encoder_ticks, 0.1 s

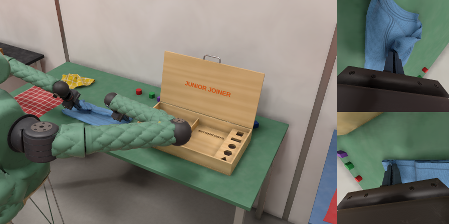R joints 81 45 -96 122 47 -77 -9, 720 -117 27, 50 2 -87, -86 -4 -50, 2. L joints 90 53 -107 133 47 -76 1, 644 178 44, 50 2 -87, 87 4 50, 3. Torso joints 603. Base. Camera -528 -1178 1172, 70 44 -56, 53 -85 0
2967,2561,955,3440,2585,1175,1951,2,3073,2646,833,3564,2586,1178,2063,3,603,0,0,2048

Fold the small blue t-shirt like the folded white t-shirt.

2966,2561,955,3440,2585,1175,1950,18,3073,2646,833,3564,2586,1178,2063,4,603,0,0,2048
